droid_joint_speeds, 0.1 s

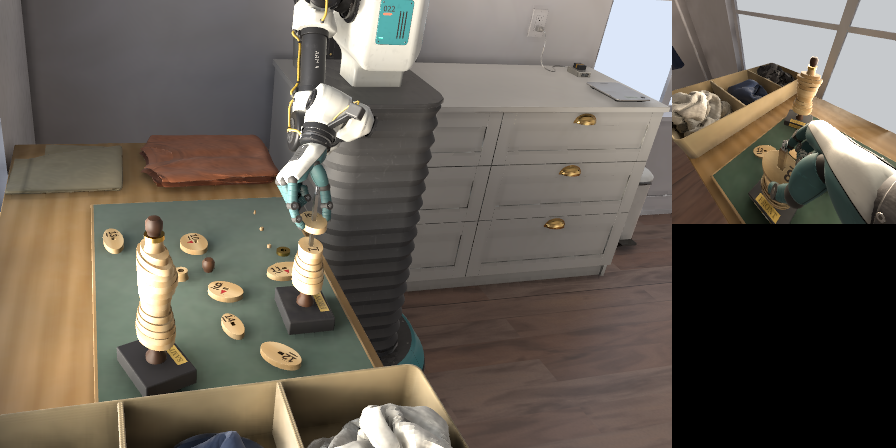R joints 27 7 96 -17 -83 74, 589 -338 227, 46 19 -87, 37 -93 -1, 29, tips 14 15 124, 15 74 126, 6 45 63, -10 43 56, -22 42 50. Torso joints 382. Base. Camera 1643 -705 822, -82 32 -47, 31 95 11

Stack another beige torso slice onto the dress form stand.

[-0.10, 0.00, -0.15, -0.02, 0.23, 0.09, 0.85, 0.000, 0.000, 0.000, 0.000, 0.000, 0.000, 0.000, 0.000, 0.000, 0.000, 0.000, 0.000, 0.000, 0.000, 0.000, 0.000, 0.000, 0.000, 0.00]
